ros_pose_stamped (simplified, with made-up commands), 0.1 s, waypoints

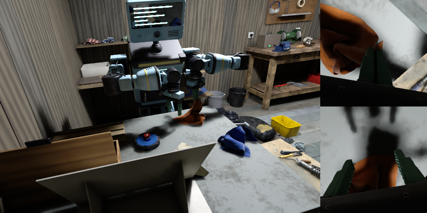R 440 20 87, 1 0 -100, -84 -54 -1, 67. L 349 181 109, -2 0 -100, -44 90 1, 2. Base. Camera 1360 -221 558, -90 16 -42, 20 98 -7
right_pose: {position: {x: 0.4401, y: 0.0197, z: 0.0868}, orientation: {x: -0.877, y: 0.481, z: -0.002, w: 0.003}}
right_gripper: {position: 0.0671}
left_pose: {position: {x: 0.3487, y: 0.1808, z: 0.1095}, orientation: {x: 0.225, y: -0.974, z: -0.002, w: 0.008}}
left_gripper: {position: 0.0023}
base: {forward: 0.0000, left: 0.0000, turn_left: 0.000}

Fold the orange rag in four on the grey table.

right_pose: {position: {x: 0.4221, y: 0.0350, z: 0.0634}, orientation: {x: -0.825, y: 0.566, z: 0.001, w: 0.005}}
right_gripper: {position: 0.0415}
left_pose: {position: {x: 0.3456, y: 0.1997, z: 0.0834}, orientation: {x: 0.172, y: -0.985, z: 0.000, w: 0.006}}
